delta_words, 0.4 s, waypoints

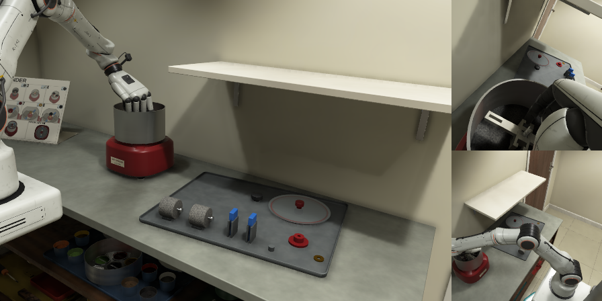R -307 364 1370, 5 98 19, 84 6 -53, 36, tips 21 27 177, 22 105 178, 9 63 91, -14 60 81, -31 59 73. Base. Camera 1355, 2 32 95, 100 -5 0

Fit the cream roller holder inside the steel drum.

R up 9 tipaway 0 open 2t501498500i500503500m500498514r500497511l502496516 B500500500
